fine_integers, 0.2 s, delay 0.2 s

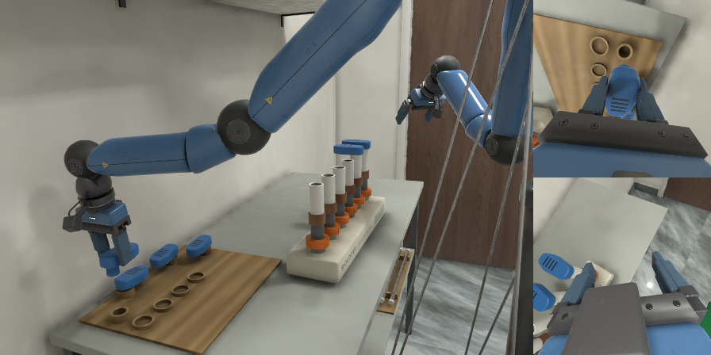R 490 -398 338, 65 -29 -71, -40 -91 0, 94. L 491 598 154, 8 -14 -99, 85 52 0, 45. Base. Camera -384 793 542, 80 -54 -27, -57 -82 -5
48960,-39807,33758,27053,-5697,11194,9400,49113,59783,15423,14701,26152,-1205,4545,0,0,0

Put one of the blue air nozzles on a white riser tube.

48899,-39789,34107,27058,-5704,11187,9400,49030,59804,15767,14699,26156,-1217,3562,1,-8,1
